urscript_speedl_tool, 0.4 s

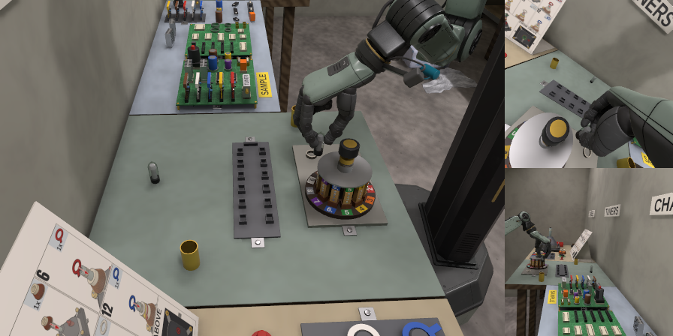R 138 467 622, -1 100 -1, -100 -1 4, 9, tips 20 41 148, 31 70 150, 8 68 150, -13 51 67. Camera 572, 1 66 75, 100 -1 0

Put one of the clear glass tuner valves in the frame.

speedl(in_tool([-0.138, -0.150, 0.055, 0.00, 0.00, 0.00]), a=5)
rq_move(255)
set_thumb([0.000, 0.000, 0.000])
set_index([0.000, 0.000, 0.000])
set_middle([0.000, 0.000, 0.000])
set_ring([0.000, 0.000, 0.000])
